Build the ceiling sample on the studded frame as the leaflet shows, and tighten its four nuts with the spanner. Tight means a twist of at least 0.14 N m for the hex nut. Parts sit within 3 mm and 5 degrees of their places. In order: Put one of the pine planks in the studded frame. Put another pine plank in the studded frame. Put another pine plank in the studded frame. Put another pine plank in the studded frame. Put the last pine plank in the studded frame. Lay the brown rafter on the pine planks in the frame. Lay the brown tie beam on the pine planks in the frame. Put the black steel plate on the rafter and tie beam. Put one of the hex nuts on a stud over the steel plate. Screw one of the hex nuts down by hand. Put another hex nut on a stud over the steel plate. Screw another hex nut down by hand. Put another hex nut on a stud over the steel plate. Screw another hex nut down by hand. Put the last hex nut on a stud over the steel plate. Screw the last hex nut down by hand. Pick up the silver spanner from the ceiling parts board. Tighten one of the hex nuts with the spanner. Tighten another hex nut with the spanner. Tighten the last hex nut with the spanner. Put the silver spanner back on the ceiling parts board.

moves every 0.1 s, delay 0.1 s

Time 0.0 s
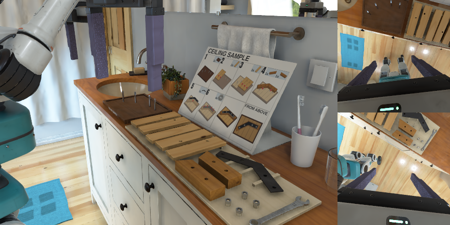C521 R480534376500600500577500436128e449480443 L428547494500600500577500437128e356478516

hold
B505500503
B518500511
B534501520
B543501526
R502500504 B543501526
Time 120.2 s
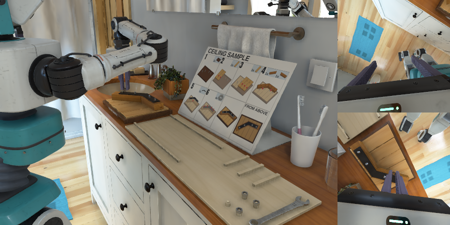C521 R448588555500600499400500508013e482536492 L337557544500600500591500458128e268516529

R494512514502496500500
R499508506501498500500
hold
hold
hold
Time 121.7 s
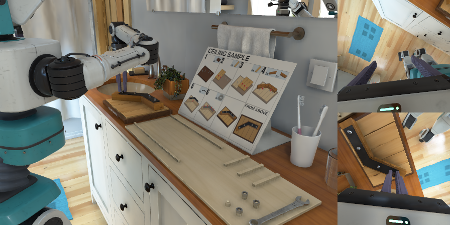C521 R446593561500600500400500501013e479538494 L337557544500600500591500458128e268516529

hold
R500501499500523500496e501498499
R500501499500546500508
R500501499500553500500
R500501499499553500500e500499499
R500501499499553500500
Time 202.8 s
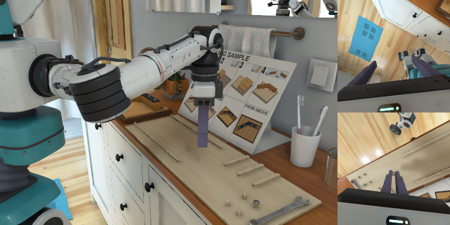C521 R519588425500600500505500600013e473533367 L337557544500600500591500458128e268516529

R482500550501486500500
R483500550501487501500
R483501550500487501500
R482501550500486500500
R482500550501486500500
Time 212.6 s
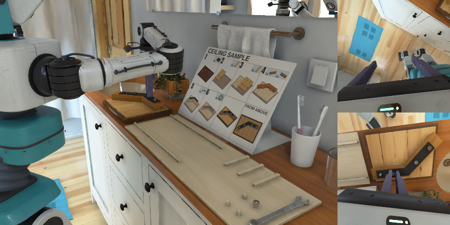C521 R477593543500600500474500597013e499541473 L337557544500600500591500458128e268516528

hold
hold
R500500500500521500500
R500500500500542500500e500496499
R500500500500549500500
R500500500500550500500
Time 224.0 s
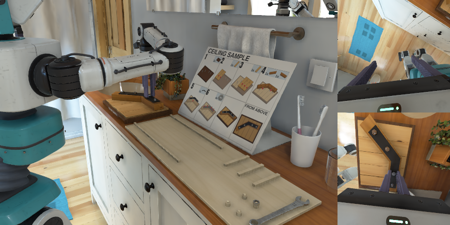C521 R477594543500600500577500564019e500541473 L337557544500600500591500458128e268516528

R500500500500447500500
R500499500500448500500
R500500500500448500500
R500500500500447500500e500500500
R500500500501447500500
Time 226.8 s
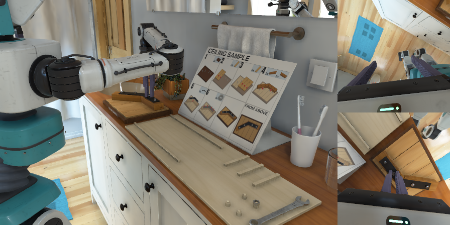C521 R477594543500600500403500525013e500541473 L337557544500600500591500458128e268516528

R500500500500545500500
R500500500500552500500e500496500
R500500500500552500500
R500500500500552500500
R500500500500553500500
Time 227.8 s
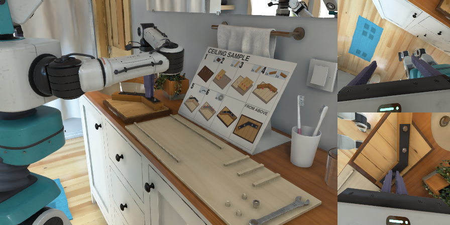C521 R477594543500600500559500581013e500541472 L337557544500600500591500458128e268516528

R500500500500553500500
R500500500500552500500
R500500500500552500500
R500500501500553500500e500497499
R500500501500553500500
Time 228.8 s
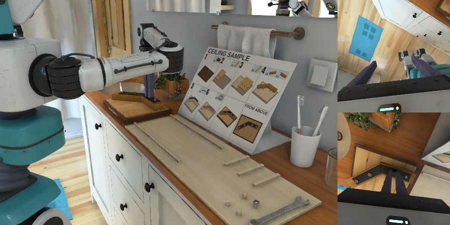C521 R477594543500600500547500412013e500540473 L337557544500600500591500458128e268516528

R500500500500552500500e500496499
R500500500500552500500
R500500500500553500500
R500500500500553500500
R500500500500549500510
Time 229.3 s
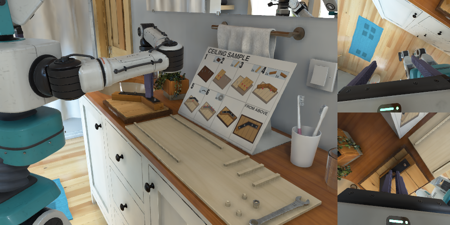C521 R477594543500600500451499413013e500540472 L337557544500600500591500458128e268516528

R500500500500530500506
R500500500500510499500
hold
hold
hold
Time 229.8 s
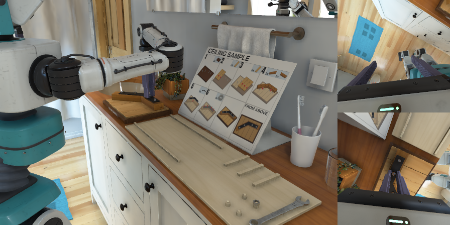C521 R477594543500600500429500429019e500540473 L337557544500600500591500458128e268516528

R500500500500496500500
R500500500500478501500e500497500
R500500500500458501500
R501500500500449500500
R500500500500447500500
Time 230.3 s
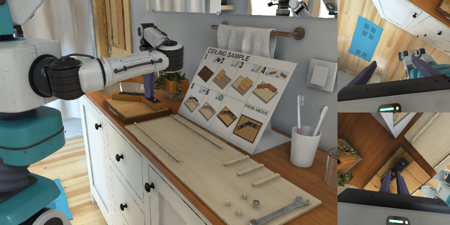C521 R478594543500600500475500403019e500540472 L337557544500600500591500458128e268516528

R500500500500447500500e500499500
R500500500500448500500
R500500500500448500500
R500500500500447500500
R500500500500447500500e500499500
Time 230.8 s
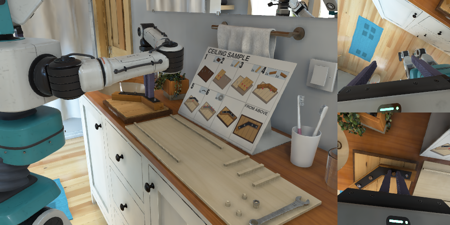C521 R478594543500600500569500428019e500541473 L337557544500600500591500458128e268516528

R500500500500448500500
R500500500500448500500
R500500500500447500500
R500500500500447500500e500499500
R500500500500448500500
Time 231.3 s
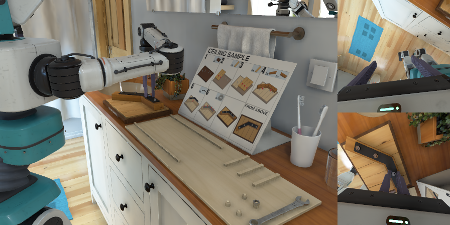C521 R477594543500600500598500520019e500541473 L337557544500600500591500458128e268516528

R500500500500448500500
R500500500500447500500
R500500500500447499500e500498499
R500500500500448499500
R500500500500448500500
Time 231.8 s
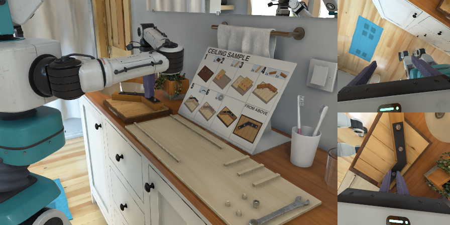C521 R477594543501600500536500593019e500541473 L337557544500600500591500458128e268516528

R500500500500447501500
R500500500500447500500e501500498
R500500500500448500500
R500500500500448500500
R500501500500447500500
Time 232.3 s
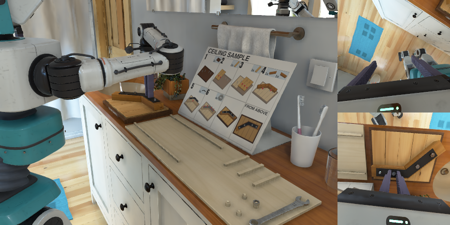C521 R477594543500600500441500580019e500542473 L337557544500600500591500458128e268516528

R500500500500447500500e500498500
R500500500500451500500
R500499501501470500500
R500500500500490500500
hold
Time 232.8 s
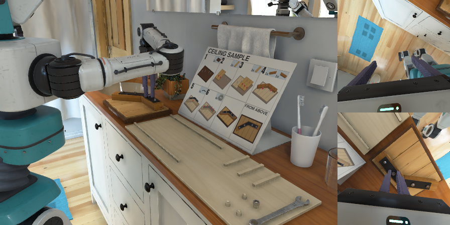C521 R477594543500600500403500525019e500541473 L337557544500600500591500458128e268516528

R500500500500500500497
R500500500500500500496
hold
hold
R500500500500500500497
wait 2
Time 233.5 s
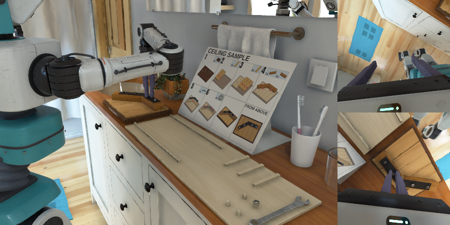C521 R477594543500600500403500525013e500541473 L337557544500600500591500458128e268516528

hold
R500500500500523500500
R500500500500546500500
R500500500500553500500e500498500
R500500500500553500500
R500500500500553500500
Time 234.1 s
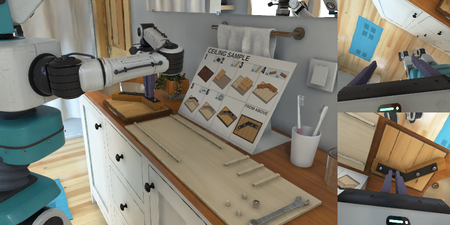C521 R477594543500600500446500584013e500541473 L337557544500600500591500458128e268515528

R500500500500553500500e500497499
R500500500500554500500
R500500500500554499500
R500500500500553499500
R500500500500553500500
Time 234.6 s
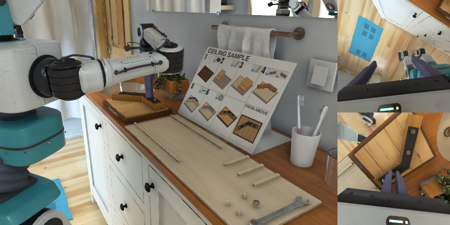C521 R477594543501600500544500590013e500541473 L337557544500600500591500458128e268516528

R500500500500553500500e500498500
R500500500500554500500
R500500500500554500500
R500500500500553500500
R500500500500553500500e500496499
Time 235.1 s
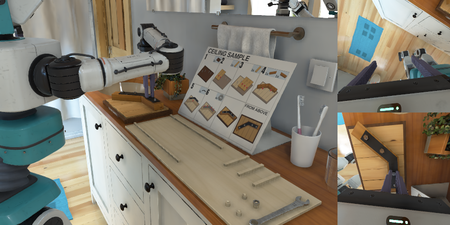C521 R477594543500600500600500509013e500541473 L337557544500600500591500458128e268516528

R500500500500553500500
R500500500500553500500
R500500500500553500500
R500500500500554500500
R500500500500554500500e500497500
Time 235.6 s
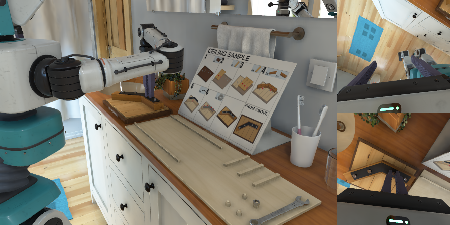C521 R477594543500600500560500420013e500541473 L337557544500600500591500458128e268516528

R500500500500553500500
R500500500500553500500
R500500500500553500500
R500500500500550500500
R500500500500531500500e500498500
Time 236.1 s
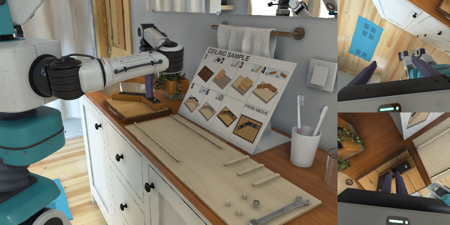C521 R477594543500600500465500406013e500540473 L337557544500600500591500458128e268516528

hold
hold
R500500500500500500500
hold
R500500500500500500507
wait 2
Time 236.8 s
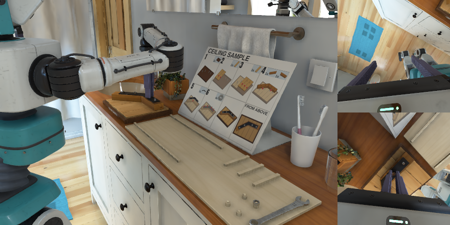C521 R477594543500600500456499410020e500540472 L337557544500600500591500458128e268516528

hold
R500498500
R501490498500499500500
R503482493500497500504
R509486478500492500500
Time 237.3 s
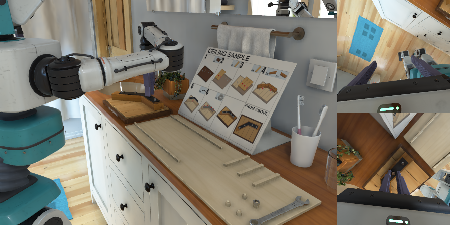C521 R478590542500600500458500409024e500538471 L337557544500600500591500458128e268516528

R516494463500486500500
R521499454500483500500
R521500451500482500500
R521500451499482500500e514502450
R521500450499482500500
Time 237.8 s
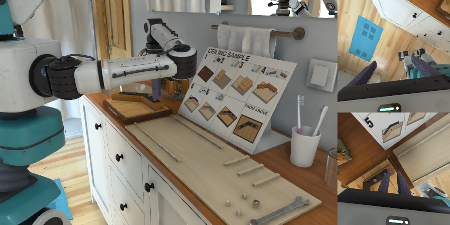C521 R488589518500600501488501401024e509540447 L337557544500600500591499458128e268516528

R521500450499482500500
R521500450499481501500
R521501451499481501500
R522501451499482500500
R522500450499482500500
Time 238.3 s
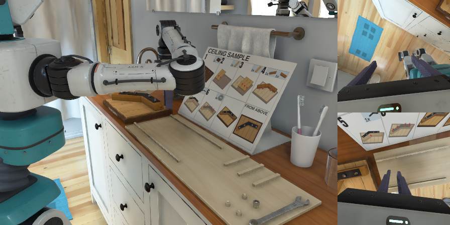C521 R500589490500600501523501403024e510543418 L337557544500600500591499458128e268516528

R521500450499482500500
R521500451499482500500
R521500451499481500500
R521500451499481500500
R521500451499482499500e478508464 Le500500500
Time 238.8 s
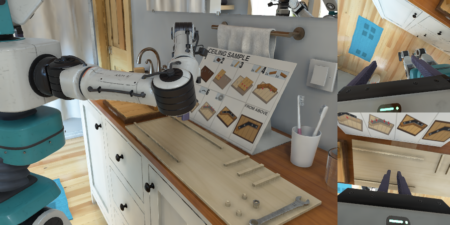C521 R512589463499600501556501417024e500545392 L337557544500600500591499458128e268516528

R521500451499482499500e477506466
R521500451499481500500e474496468 Le500500500
R522500451499481500500e472486470
R522500451499481500500e471481472
R521500451499481499500e471477476
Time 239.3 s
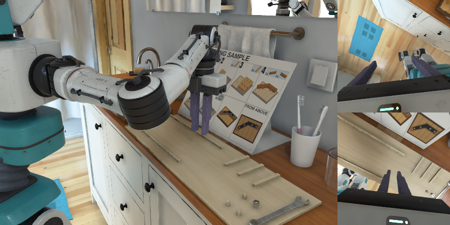C521 R524589435499600500581501441024e485541374 L337557544500600500591500458128e268516528

R521499451500482499500e473479481
R522499451500482499500e477482486
R522500451499481499500e482487490
R521500451499481500500
R521500451500481500500
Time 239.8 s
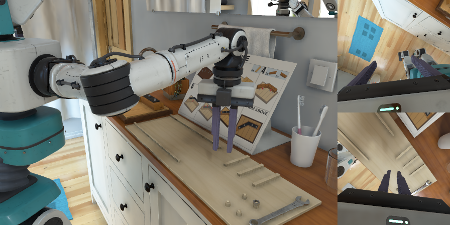C521 R535589408499600500596501473024e474533367 L337557544500600500591500458128e268516528

R521503451500482499500
R521507453499484499500
R518516459499488499500
R515524468499492499500
R510524478
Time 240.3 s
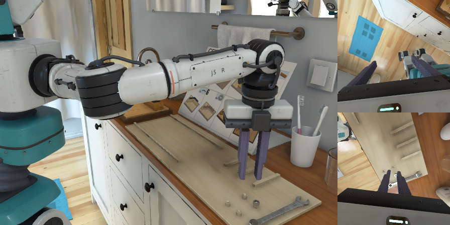C521 R545595384500600501600500499024e473535366 L337557544500600500591499458128e268516528

R506519487
R503511494
hold
hold
hold
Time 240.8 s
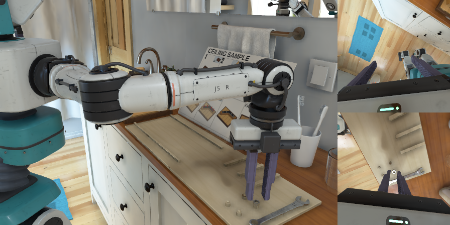C521 R547600380500600500600500499024e473537366 L337557544500600500591500458128e268516528

R500505501
R501510501
R501510500
R500508500
hold
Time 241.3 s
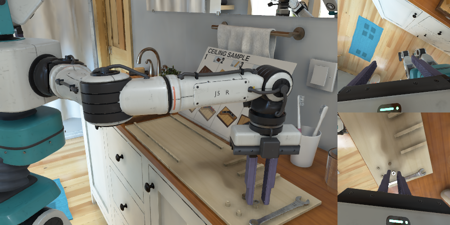C521 R547604380500600500600500499024e473538366 L337557544500600500591500458128e268516528

hold
R500500500
R500500500500500500497
hold
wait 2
R500500500500500500497
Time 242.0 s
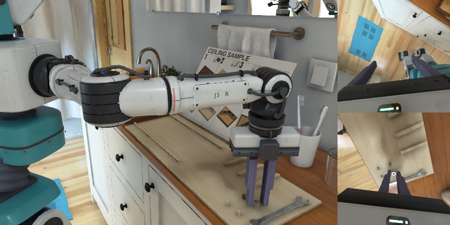C521 R547605380500600500600500499021e473538366 L337557544500600500591500458128e268516528

hold
R500500500500500500497
hold
R500500500500500500497
hold
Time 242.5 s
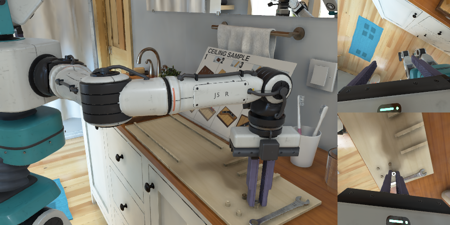C521 R547605380500600500600500499013e473538366 L337557544500600500591500458128e268516528

R500500500500500500497
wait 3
R500490500
R500477501500499500500
R498466504500497500500
R496462510500495500500
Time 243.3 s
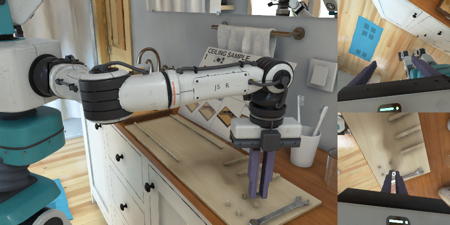C521 R547596381501600500600499501013e473535366 L337557544500600500591500458128e268516528

R491473520500490501500
R487488529500484501500
R486497533500482500500
R486500534500482500500
R486500534500482501500
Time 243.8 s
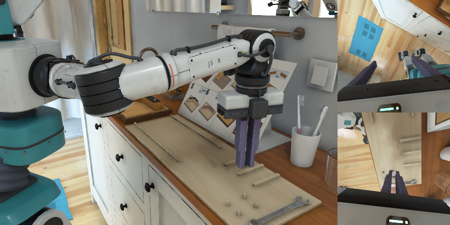C521 R540588396501600499596500529013e473533366 L337557544500600500591500458128e268516528

R486500534501481501500
R486500533501481500500
R486500533501482500500e506505503
R486500534500482501500e509504505
R486500534500482501500e509498506
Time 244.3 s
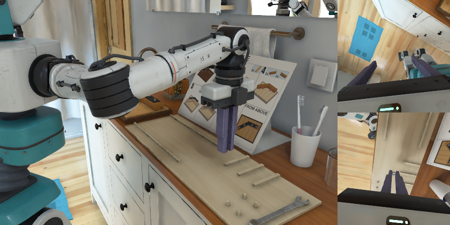C521 R533588415500600500579500561013e476535368 L337557544500600500591500458128e268516528

R486500533500482500500e508492507
R486500533501482500500e509494508
R486500534501482501500e513500510
R486500533500482501500e516503512
R486500533500482500500e517506513
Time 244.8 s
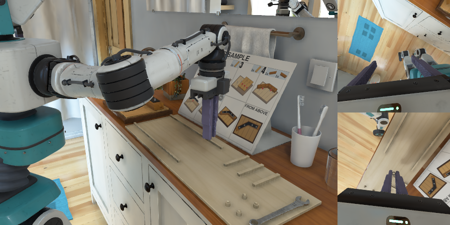C521 R525588434500600499554500584013e482533373 L337557544500600500591500458128e268516528

R486500534501482500500
R486500534501482500500
R486501533500482500500
R486501533500482501500
R486500534500482501500
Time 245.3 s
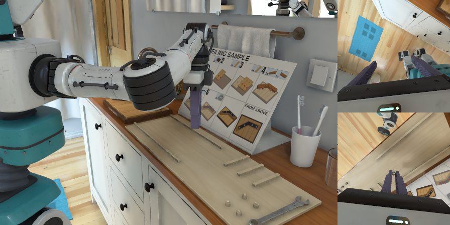C521 R517588452500600500521500598013e493537383 L337557544500600500591500458128e268516528

R486500533500482500500
R486500533501482500500
R486500533501482500500
R486500534500482500500
R486500534500482501500
